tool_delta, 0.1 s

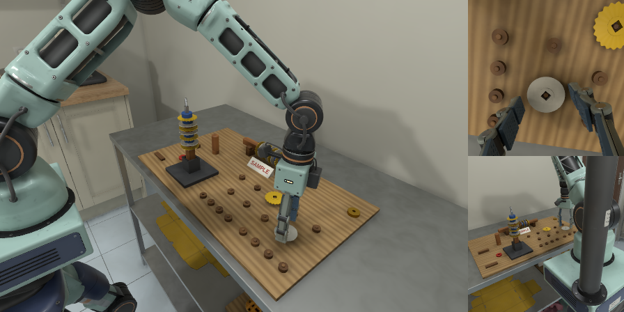R 130 457 468, -1 100 0, 46 0 89, 67. Base. Camera 510, 0 50 86, 100 -1 0

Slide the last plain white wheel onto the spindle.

R500500511500500500500 B500500500
